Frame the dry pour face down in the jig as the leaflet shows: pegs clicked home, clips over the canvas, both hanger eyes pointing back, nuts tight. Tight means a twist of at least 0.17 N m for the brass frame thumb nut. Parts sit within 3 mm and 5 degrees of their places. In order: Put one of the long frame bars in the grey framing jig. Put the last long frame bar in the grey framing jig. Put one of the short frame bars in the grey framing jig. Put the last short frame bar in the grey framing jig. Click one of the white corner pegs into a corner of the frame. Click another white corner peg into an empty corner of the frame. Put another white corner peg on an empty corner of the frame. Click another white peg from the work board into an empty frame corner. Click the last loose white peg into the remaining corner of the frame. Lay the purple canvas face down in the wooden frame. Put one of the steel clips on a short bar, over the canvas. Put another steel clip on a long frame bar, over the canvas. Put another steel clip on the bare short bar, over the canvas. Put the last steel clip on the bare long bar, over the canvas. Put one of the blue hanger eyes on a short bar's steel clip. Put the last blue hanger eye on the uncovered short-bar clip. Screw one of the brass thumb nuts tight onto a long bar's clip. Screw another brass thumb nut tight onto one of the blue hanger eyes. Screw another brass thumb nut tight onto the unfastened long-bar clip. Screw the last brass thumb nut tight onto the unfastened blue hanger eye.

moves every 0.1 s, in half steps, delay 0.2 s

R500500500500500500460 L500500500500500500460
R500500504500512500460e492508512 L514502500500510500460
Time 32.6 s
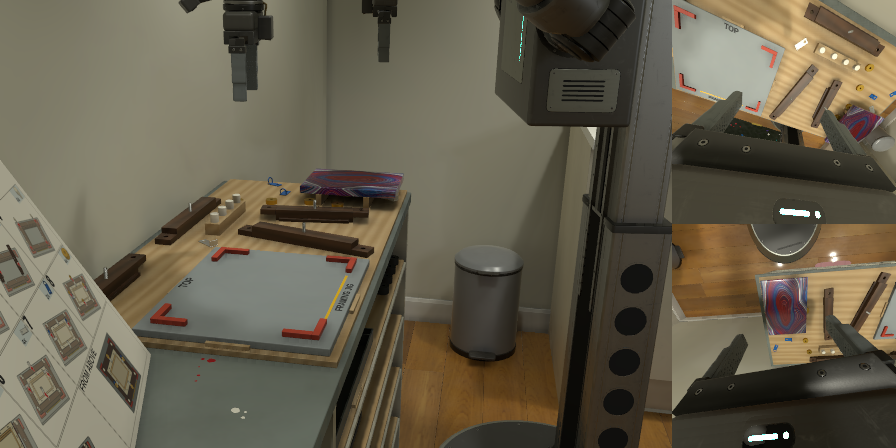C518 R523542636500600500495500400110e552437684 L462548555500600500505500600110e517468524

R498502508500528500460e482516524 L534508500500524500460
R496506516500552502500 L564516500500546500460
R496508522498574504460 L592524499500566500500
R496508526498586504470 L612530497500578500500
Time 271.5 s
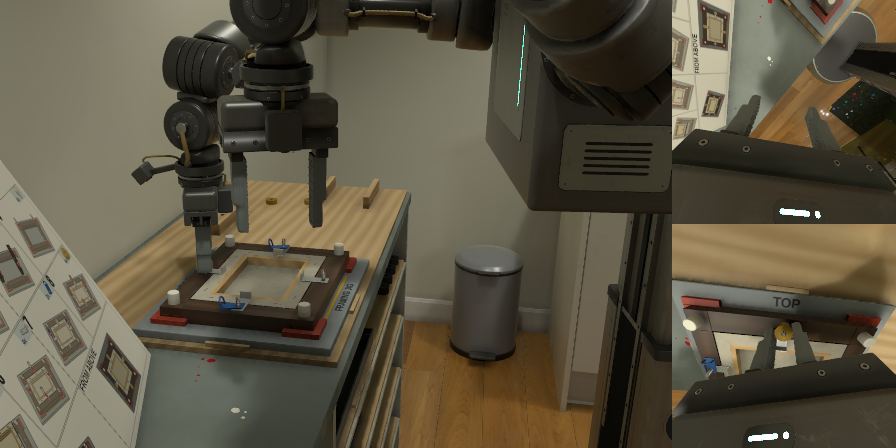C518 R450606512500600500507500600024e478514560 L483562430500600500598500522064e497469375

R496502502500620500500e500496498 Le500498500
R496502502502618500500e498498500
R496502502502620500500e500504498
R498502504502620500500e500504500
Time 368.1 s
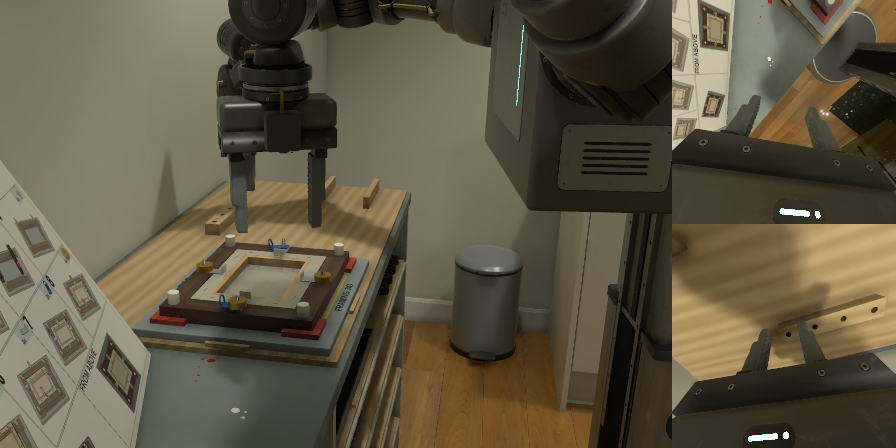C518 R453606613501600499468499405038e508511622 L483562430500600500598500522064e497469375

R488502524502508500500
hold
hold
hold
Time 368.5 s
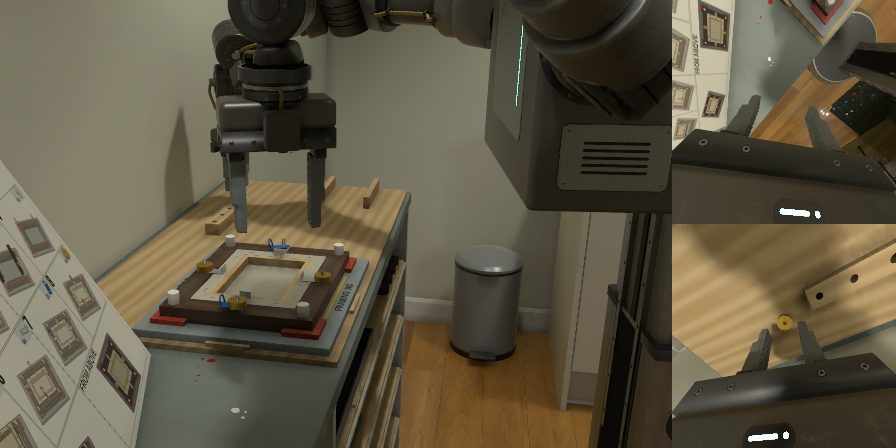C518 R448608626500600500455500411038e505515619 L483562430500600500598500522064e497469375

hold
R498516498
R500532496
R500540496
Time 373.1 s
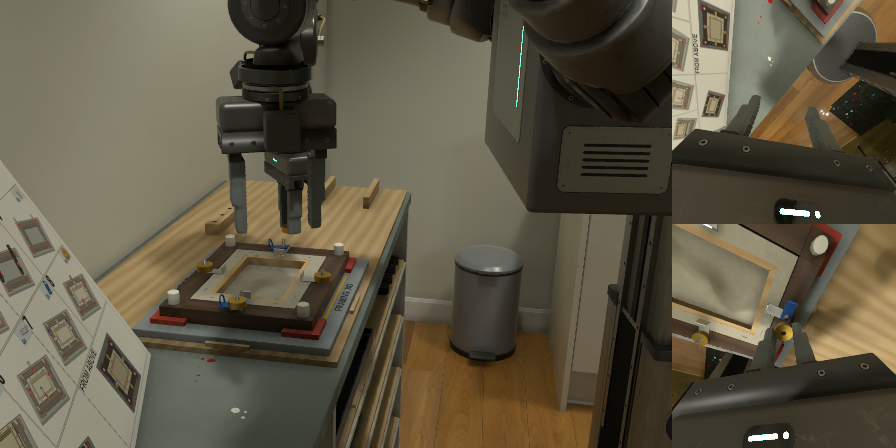C518 R481599535500600500459500591024e486495585 L483562430500600500598500522064e497469375

hold
hold
hold
R500500502
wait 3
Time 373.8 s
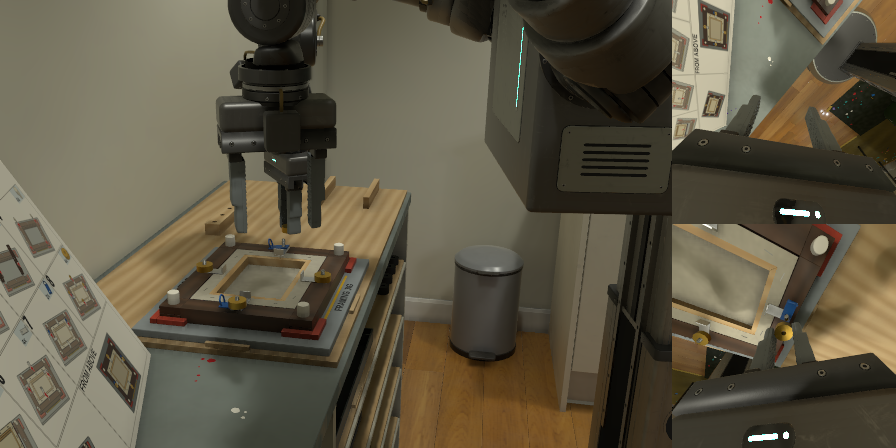C518 R480599535500600500460500591024e486495585 L483562430500600500598500522064e497469375

R494504500
R490508502
R488514504500500502500
R488518504
R494518502
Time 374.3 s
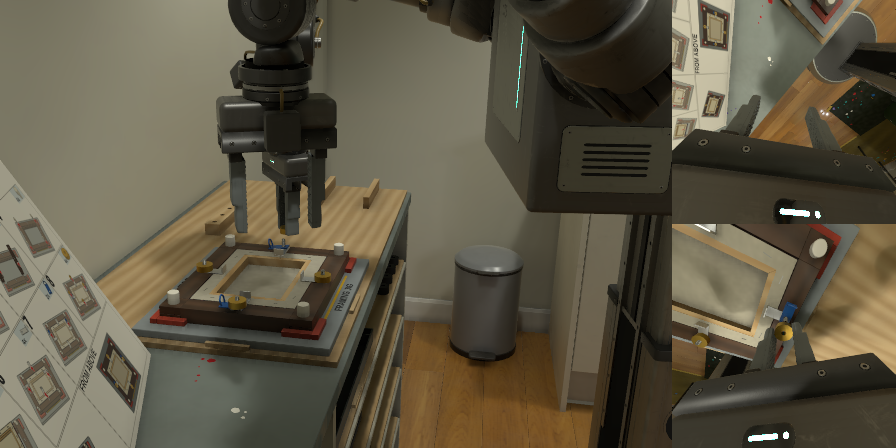C518 R479600535500600500460500591024e486496585 L483562430500600500598500522064e497469375

R498514500
R500508500
hold
hold
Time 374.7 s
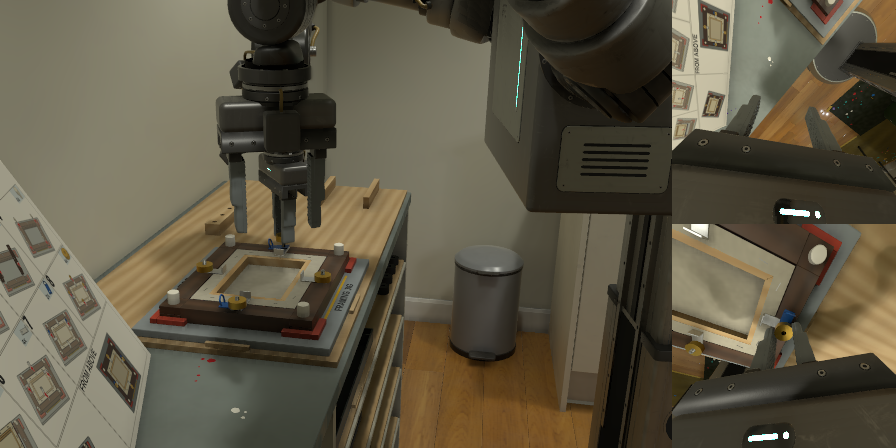C518 R478604536500600500460500591024e485499585 L483562430500600500598500522064e497469375

R500502500
R500506500
R500508500
R500508500498506500500
R500506500498546500500
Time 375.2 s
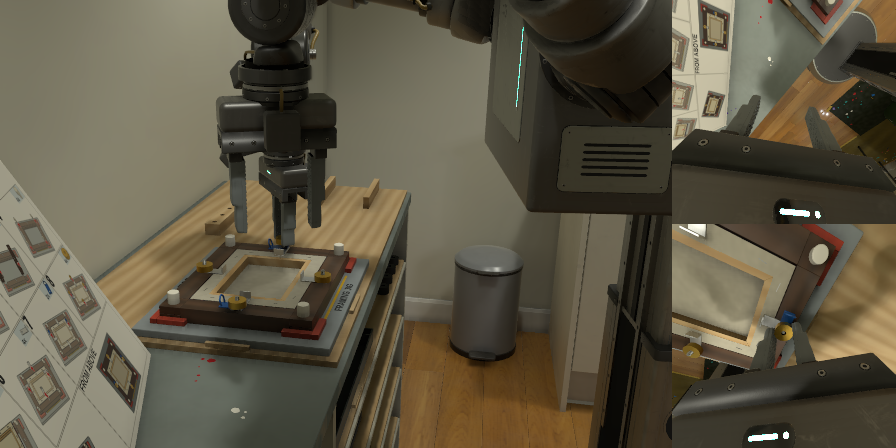C518 R478605536499600500460499591024e485500585 L483562430500600500598500522064e497469375

R500502500500588500500e500508506
R500502502500614500500
R500502502500618500500
R500502502498618500500e502512510
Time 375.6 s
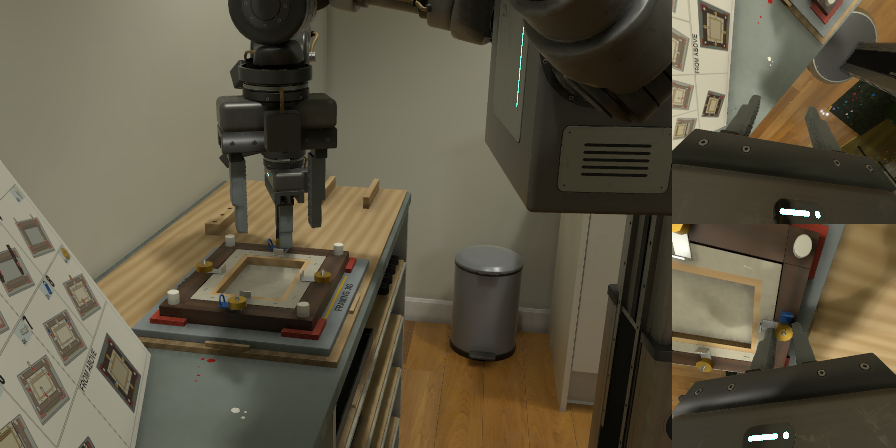C518 R478605536499600500499500600024e485502586 L483562430500600500598500522064e497469375

R500502502498610500510
R500502502500572500504
R500502504500530500500
hold
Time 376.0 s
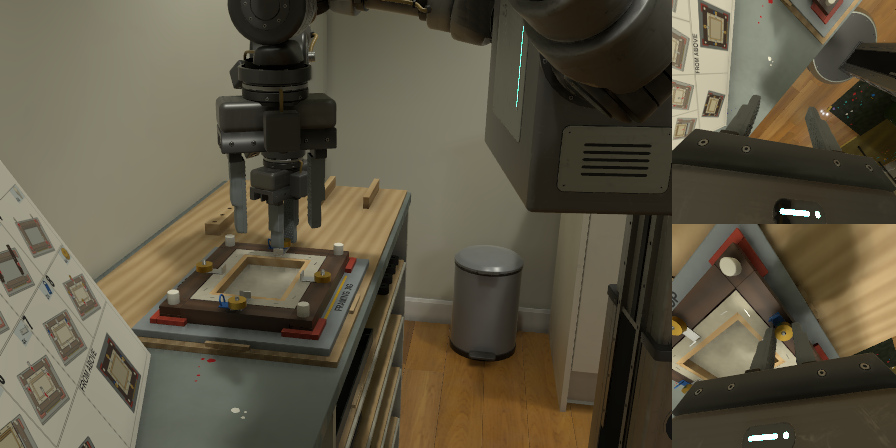C518 R478605535499600499570501571024e485504587 L483562430500600500598500522064e497469375

R500498500500500500500
R500490498
R500484498500496500500
R500482500500472500500
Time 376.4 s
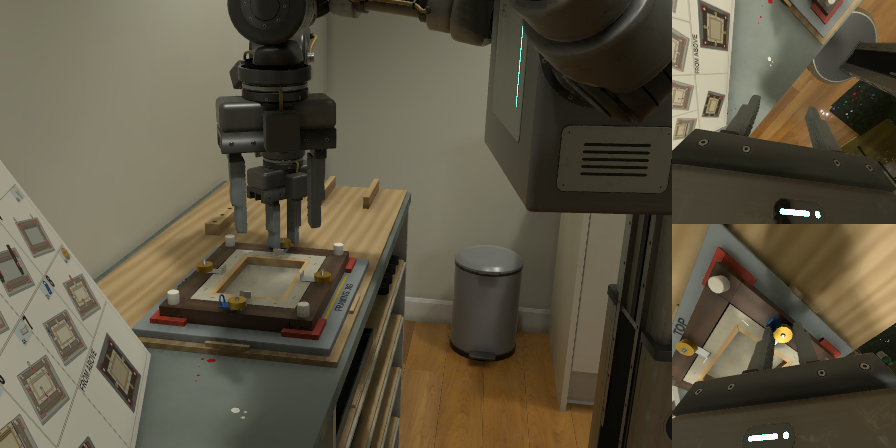C518 R478606536499600500574501567028e485504587 L483562430500600500598500522064e497469375

R500484500500442500500
R500490500500412500500e500480490
R500496500500394500485e500480490
R500498500502386500500
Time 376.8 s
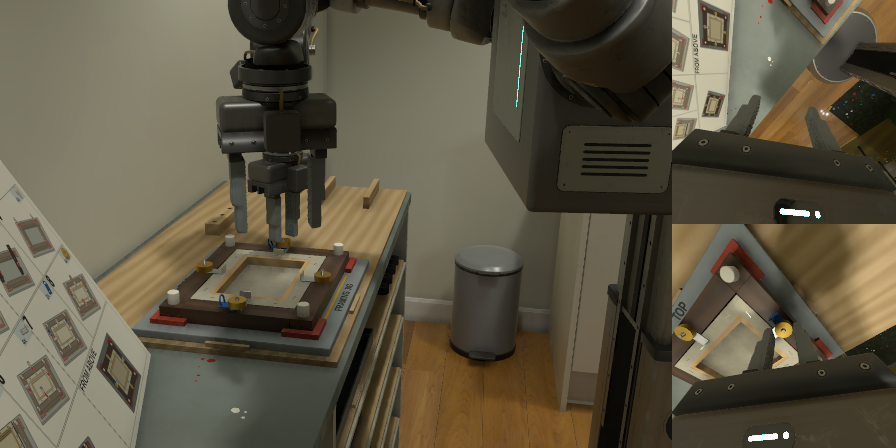C518 R478602536499600500560501580028e486502588 L483562430500600500598500522064e497469375

R502500500500386500500
R500498500500384500500
R500500502500382500500e500486492
R500500500500382500500
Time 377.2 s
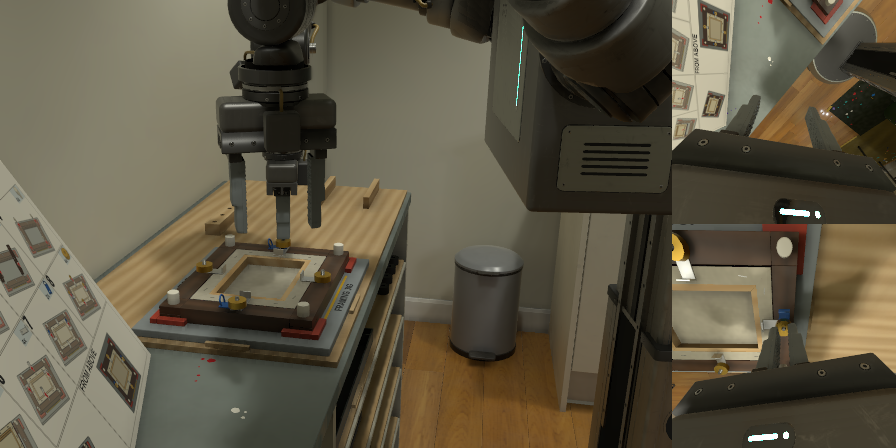C518 R478602536500600500487500599013e486499586 L483562430500600500598500522064e497469375

R500500500500384500500
R500500500500384500500
R500500500500384500500e500486490
R500500500500384500500
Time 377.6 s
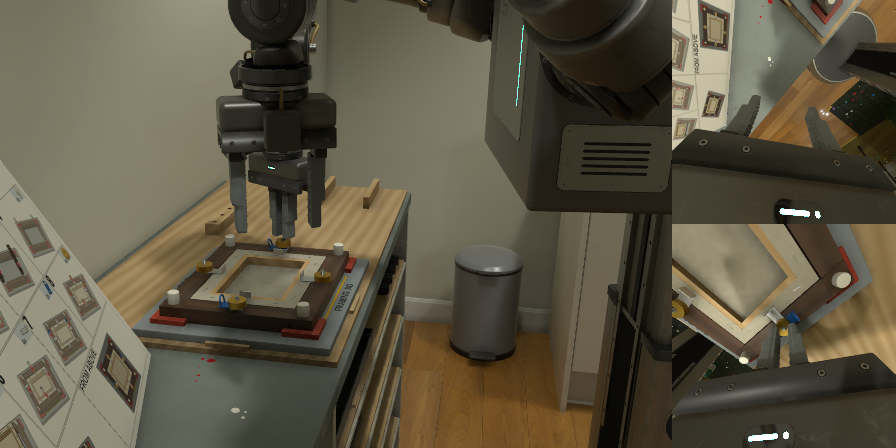C518 R478602536500600500412500548013e486496585 L483562430500600500598500522064e497469375

R500498500500384500500e500502502
R502498500500384500500
R500500500500382500500
R500502500500384500500
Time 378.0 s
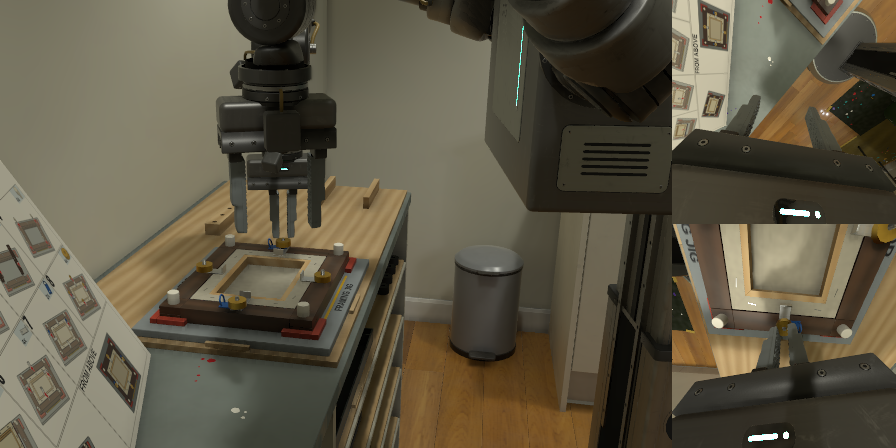C518 R478602536500600500402500479013e486495584 L483562430500600500598500522064e497469375

R500502500500390500500
R500510500500424500500
R500516500500468500500
R500514500500532500500
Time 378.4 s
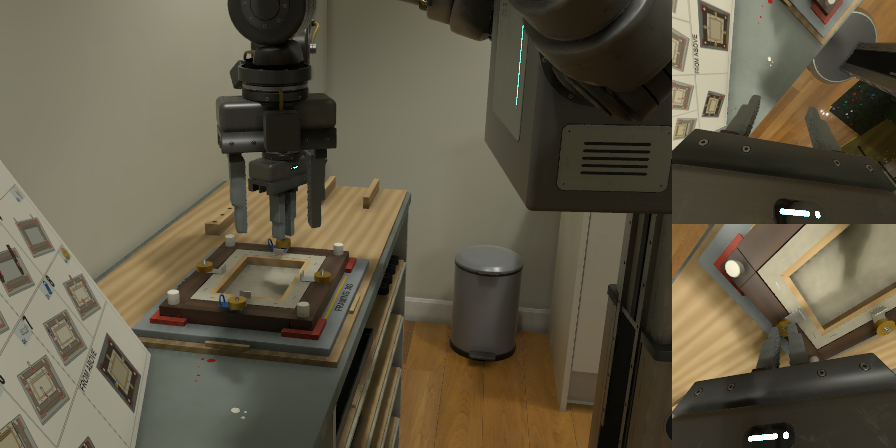C518 R478602536500600500448500415013e486495583 L483562430500600500598500522064e497469375

R500506500500584500500
R500508500500610500500e498514504
R500508500500616500500
R500508500500616500500
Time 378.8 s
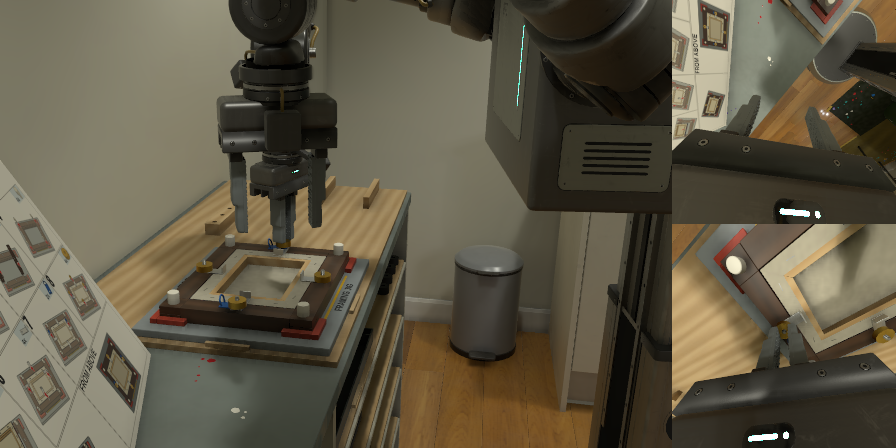C518 R478604536500600500431500428013e485497584 L483562430500600500598500522064e497469375

R500506500500618500500
R500506502498618500500e502516510
R500506502498618500500
R502506502500616500500
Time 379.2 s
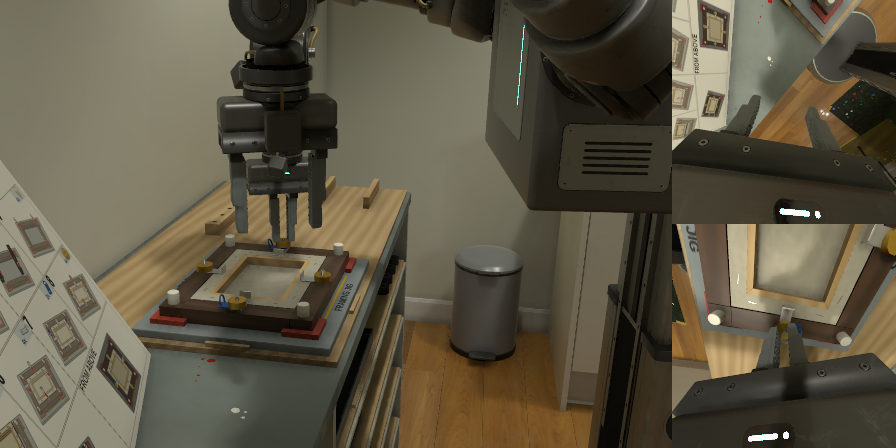C518 R478604536500600500401500490013e485499585 L483562430500600500598500522064e497469375

R502506502500616500500
R502506502500616500500e500514506
R500506500500616500500
R500506500500616500500
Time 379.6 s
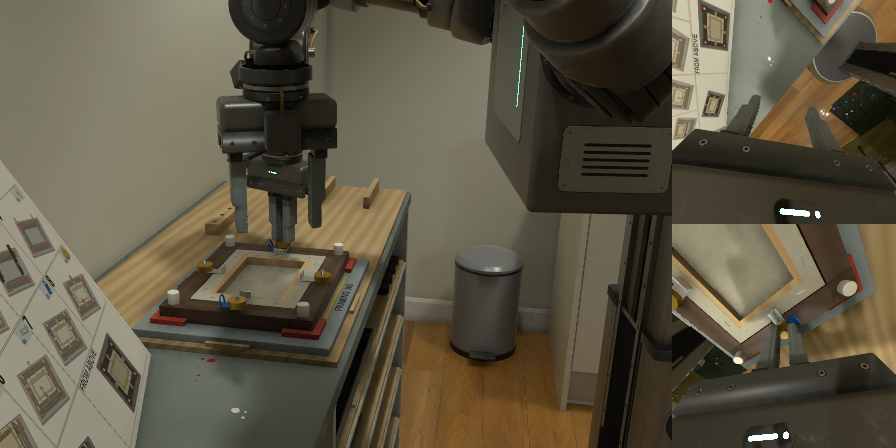C518 R478604536500600500424500565013e485502587 L483562430500600500598500522064e497469375

R500506500500616500500
R502506500500618500500e498514502
R502506500500616498500
R502506500500616498500
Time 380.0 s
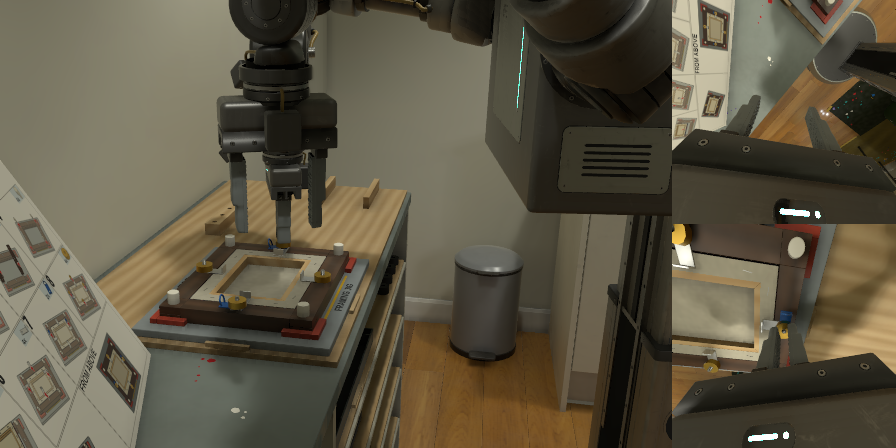C518 R478604536499600500495500600013e485504588 L483562430500600500598500522064e497469375

R502506502500618500500e502516508
R502506502500616500500e500506500
R500506502500618500500e500502502
R500506500500616500500
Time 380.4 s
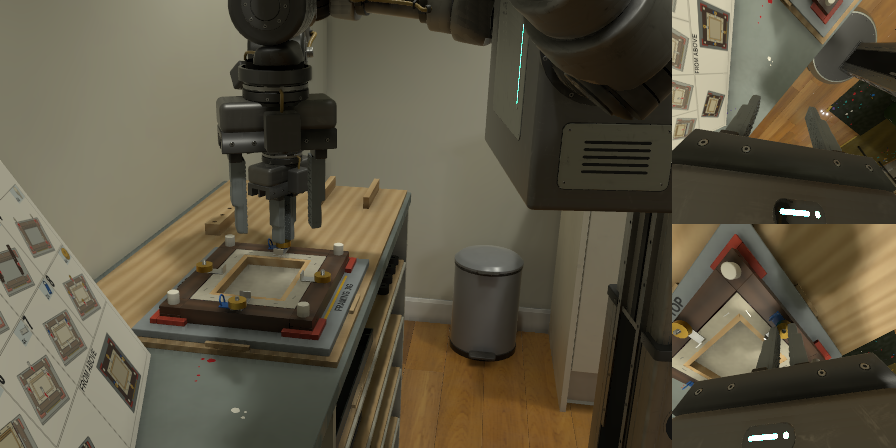C518 R478604536500600500569500573013e486507589 L483562430500600500598500522064e497469375

R500506500500616500500e500512504
R500506500500618500500
R500506500500610500500
R500506502500572500500
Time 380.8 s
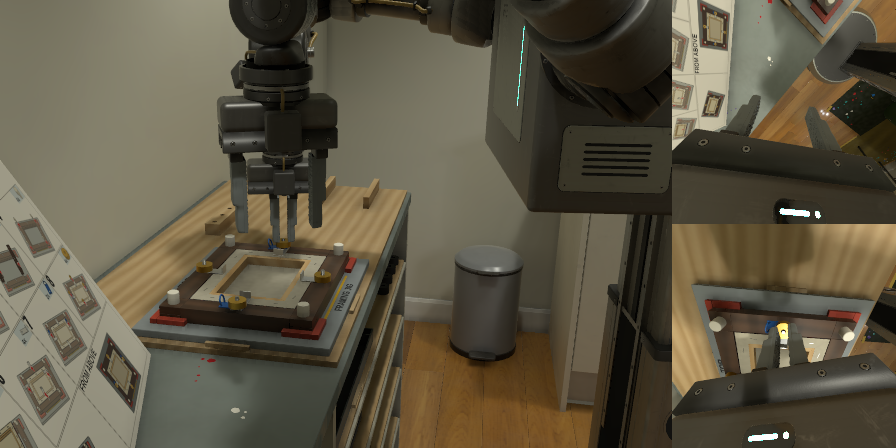C518 R478604536500600500600500500013e486507589 L483562430500600500598500522064e497469375

R500506502500530500500
hold
hold
R500500502
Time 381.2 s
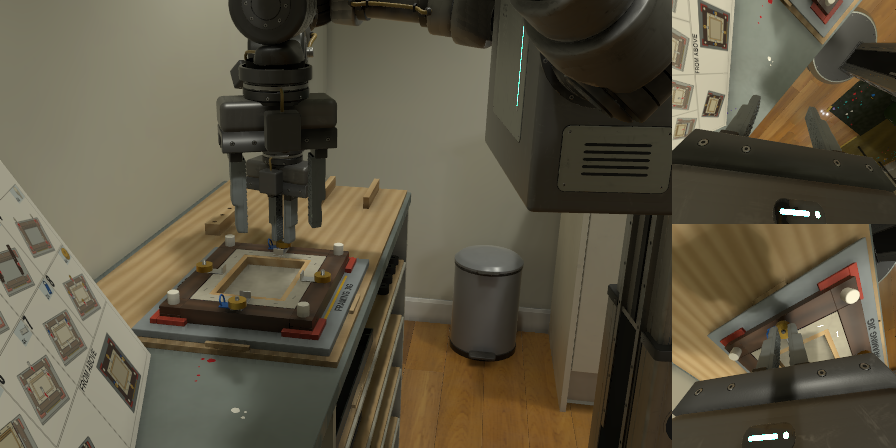C518 R478604536500600500587500450013e486509590 L483562430500600500598500522064e497469375

R500496502500494500500
R500494500500464500500e500484498
R500494500500428500500
R502496500500402500500
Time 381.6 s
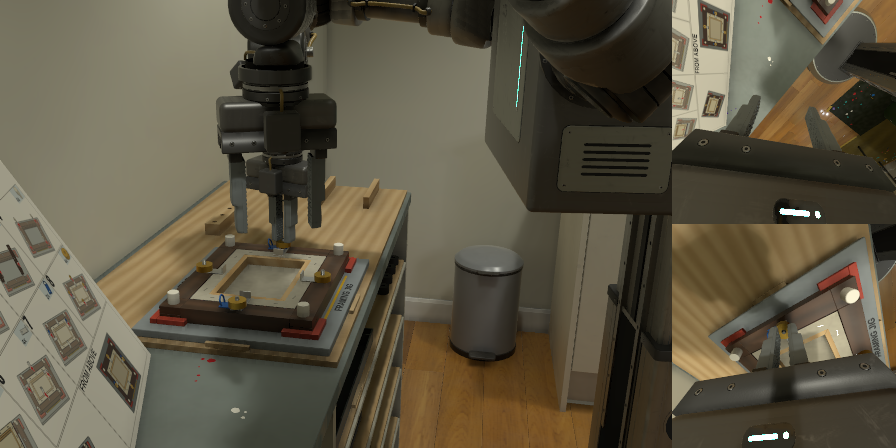C518 R478604536500600500587500452013e486509590 L483562430500600500598500522064e497469375

R502498500500392500500
R500498500500388500500e500486496
R500500500500388500500
R500500500500388500500
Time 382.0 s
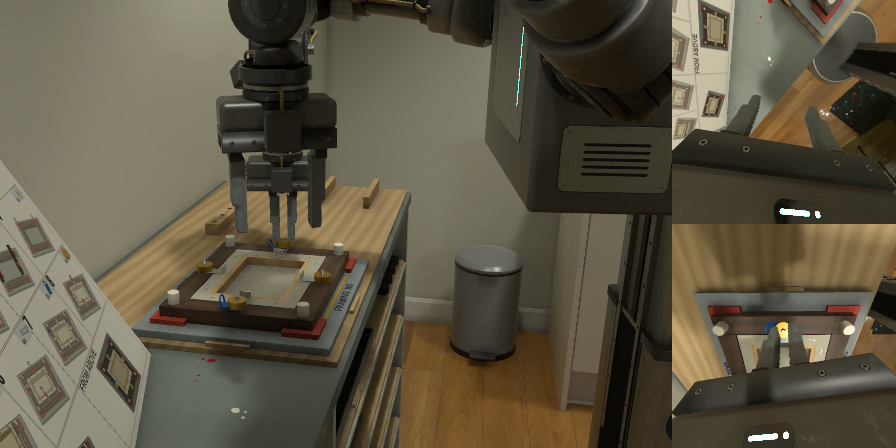C518 R478603536500600500599500511013e486507589 L483562430500600500598500522064e497469375

R500500500500386500500e498486492
R500500500500386500500
R500500500500388502500
R500500500500390500500
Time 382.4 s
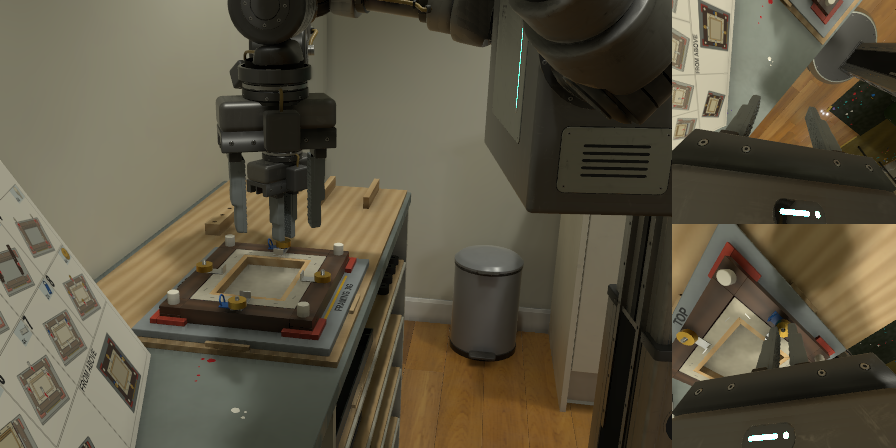C518 R478603536500600500553500585013e486503588 L483562430500600500598500522064e497469375

R500498500500388500500e500486494
R500500500500388500500
R500500500500388500500
R500500500500388500500e500486494
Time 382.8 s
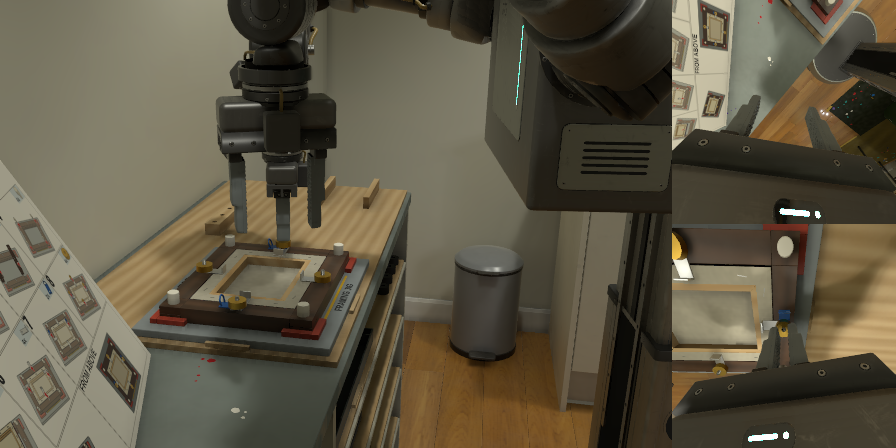C518 R478603536500600500476500597013e485501587 L483562430500600500598500522064e497469375

R500500500500386500500
R500500500500388500500
R500500500500388500500
R500500500500388500500e500486494
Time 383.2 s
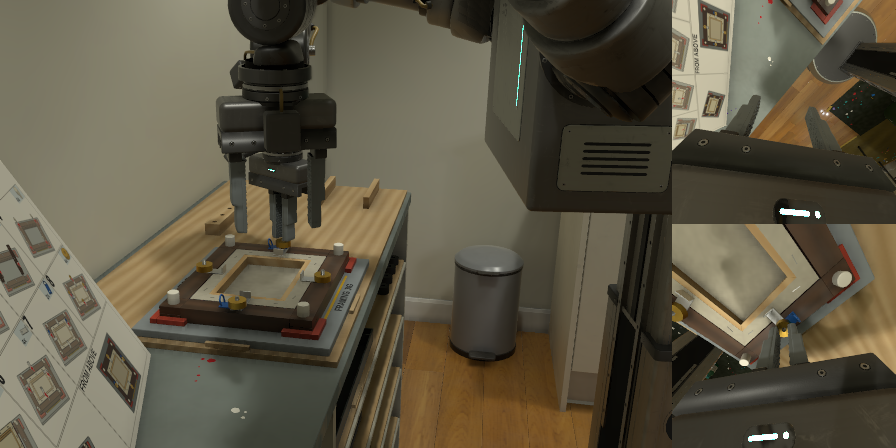C518 R478603536500600500414500551013e485499585 L483562430500600500598500522064e497469375

R500500500500386500500
R500498500500388500500
R500498500500388500500
R500500500500388500500e500508504
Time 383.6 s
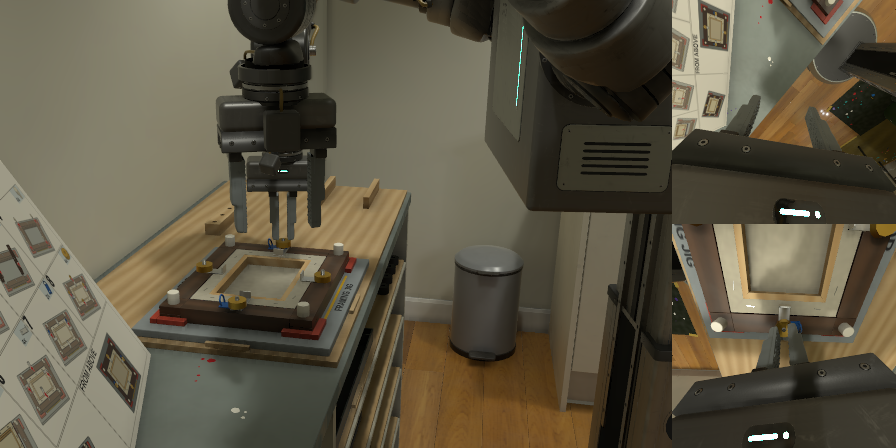C518 R478603536500600500401500483013e485497584 L483562430500600500598500522064e497469375

R502502500500392500500
R502508502500416500500
R500512502500452500500
R500510500500518500500
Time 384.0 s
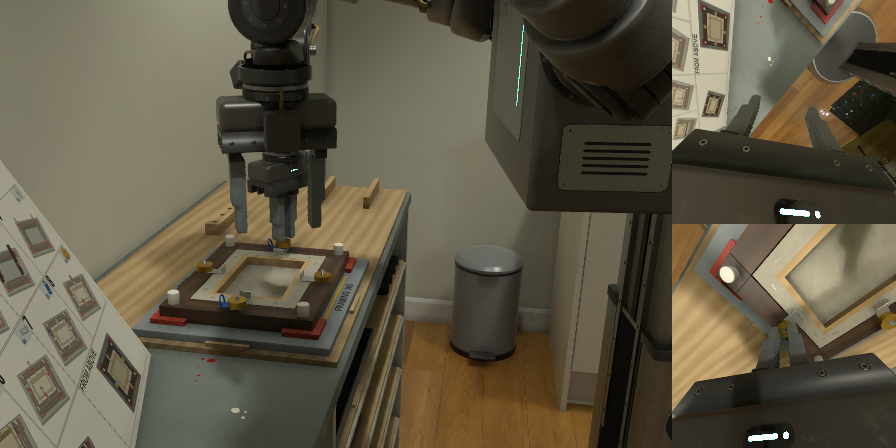C518 R478603536499600500448500415013e485497585 L483562430500600500598500522064e497469375

R500506498500578500500
R500506498500608500500
R498506500498616500500e500514504
R498506500498618500500
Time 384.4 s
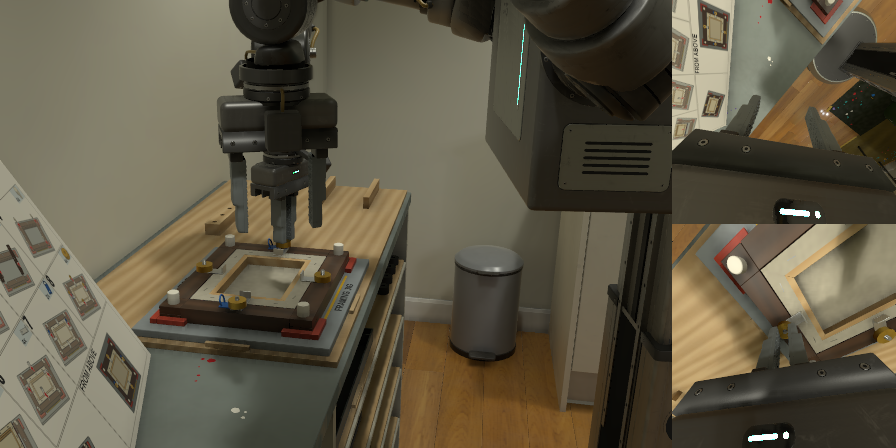C518 R478604536499600500431500427013e485499585 L483562430500600500598500522064e497469375

R498506500500618500500
R500506500500618500500
R500506500500618500500
R498506500498616500500e502514508
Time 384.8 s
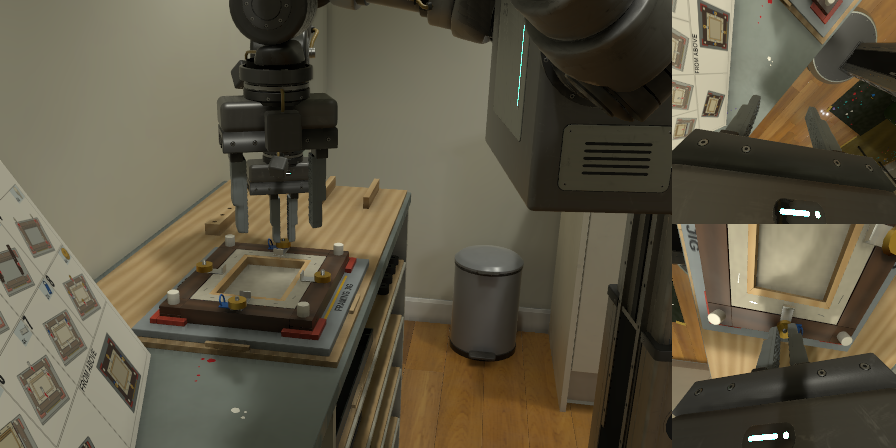C518 R478604536500600500401500490013e485501586 L483562430500600500598500522064e497469375

R498506500500616500500
R500506502500616500500
R500506502500616500500
R500506502500616500500e500516506
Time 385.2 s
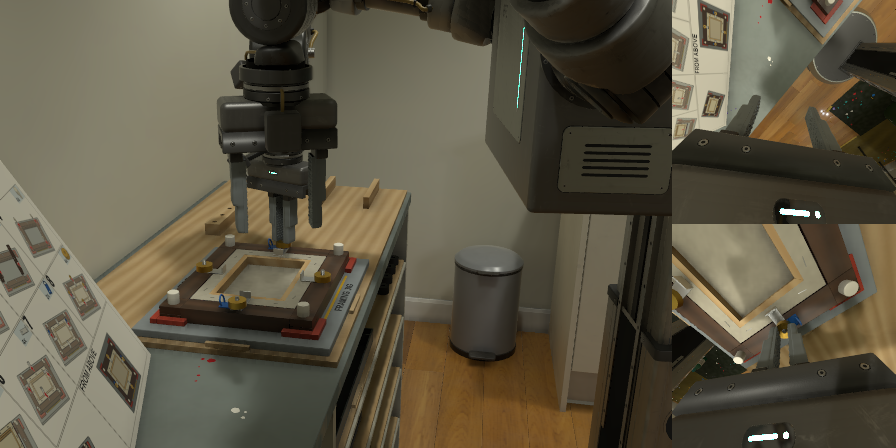C518 R478604536500600500424500565013e485504587 L483562430500600500598500522064e498469375

R500506502500618500500
R500506500500616500500
R500506502500616500500e500504500
R500506502500616500500
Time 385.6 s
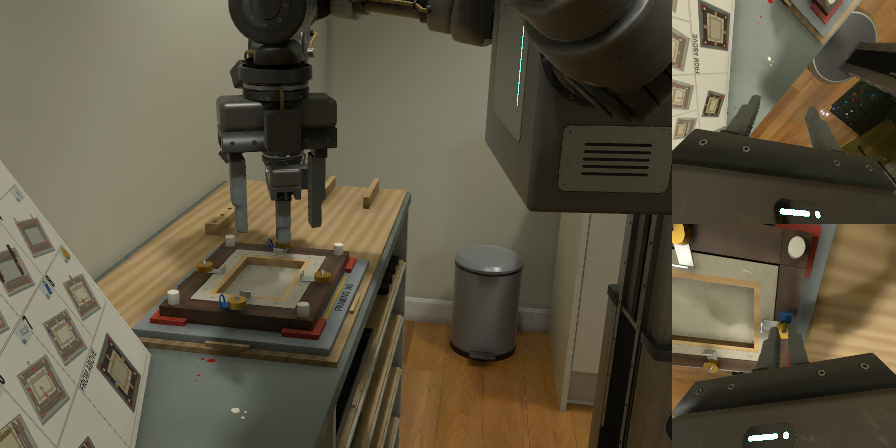C518 R478604536500600500495500600013e486506589 L483562430500600500598500522064e497469375

R502506502500616500500e500504502
R502506500500618500500
R502506500500618500500
R502506500500618500500
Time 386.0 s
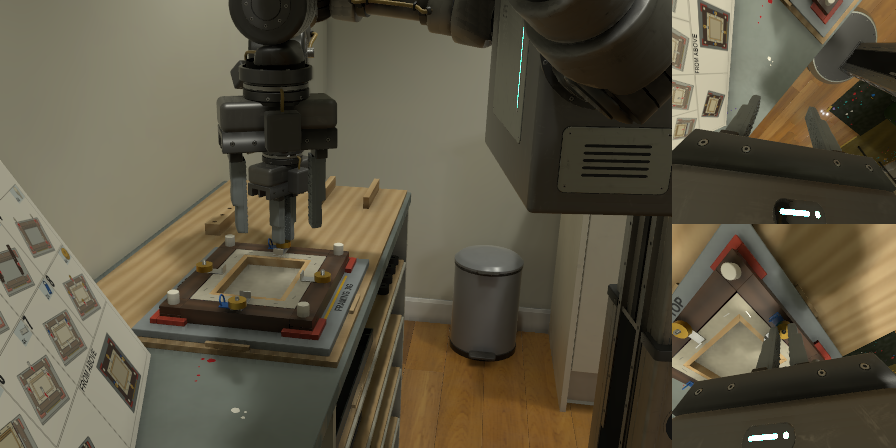C518 R478604536500600500569500573013e486507589 L483562430500600500598500522064e498469375

R500506500498618500500e502512506
R500506500498616500500
R500506500500608500500
R500506500500572500500
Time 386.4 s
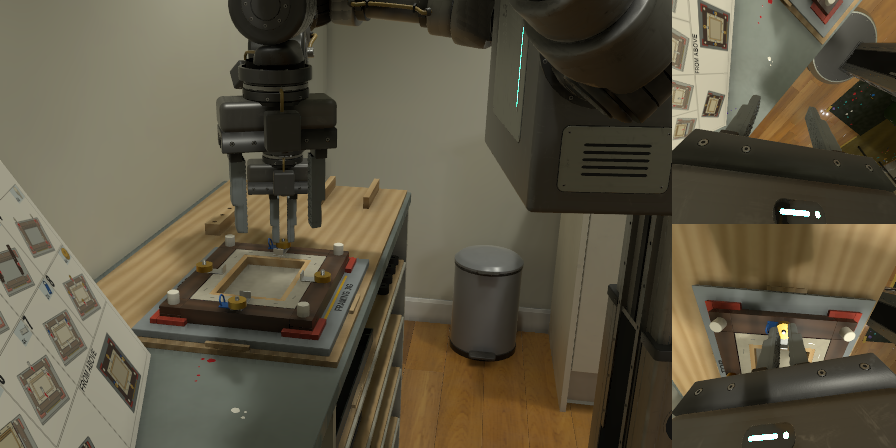C518 R478604536499600500600501499013e486509590 L483562430500600500598500522064e498469375

hold
hold
R500506500500502500500
hold
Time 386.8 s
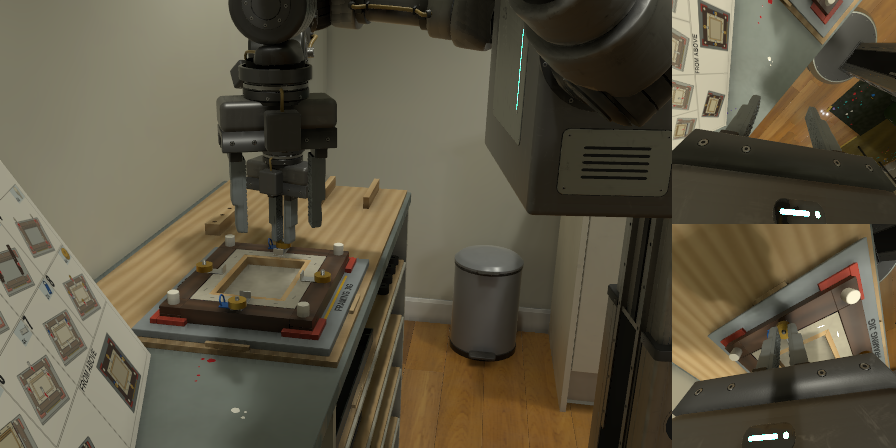C518 R478604536500600500587500451013e486511590 L483562430500600500598500522064e498469375

hold
R500500500
R500496500500494500500e500480498
R500494500500464500500e500466494
R500492500500428500500
R502494500500402500500
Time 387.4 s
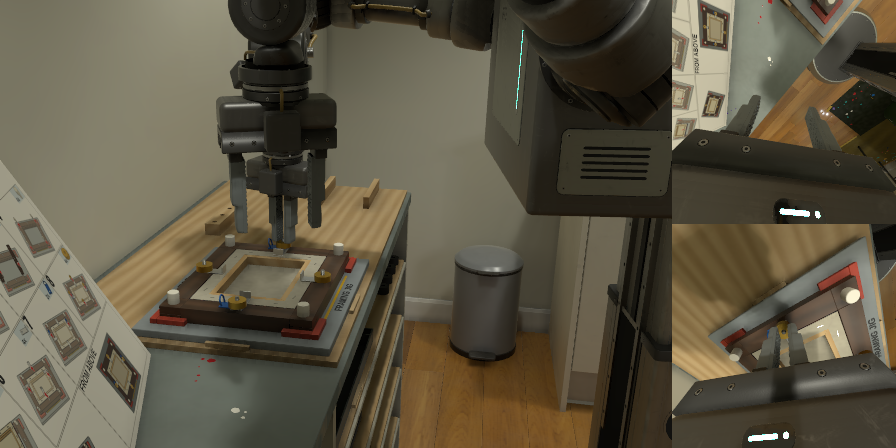C518 R478604536500600500588500452013e486510590 L483562430500600500598500522064e498470375

R502498500500390500500
R500500500500388500500
R498500500500390500500
R498500500500388500500
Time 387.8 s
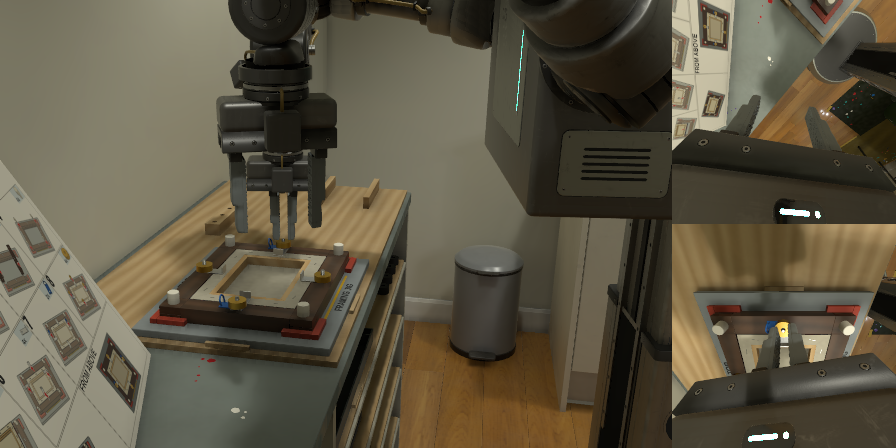C518 R478603536500600500598500521013e486506589 L483562430500600500598500522064e498470375

R500500500500388500500
R502500500500386500500e498488492
R502500500500386500500
R500500500500386502500
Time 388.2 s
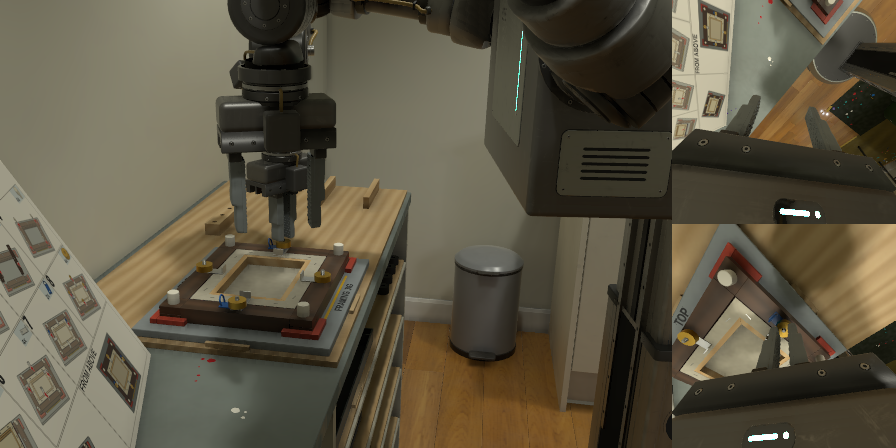C518 R478603536500600500562500579013e486505589 L483562430500600500598500522064e498470375

R500502500500388500500
R500500500500388500500e500488492
R500498500500388500500
R500498500500388500500
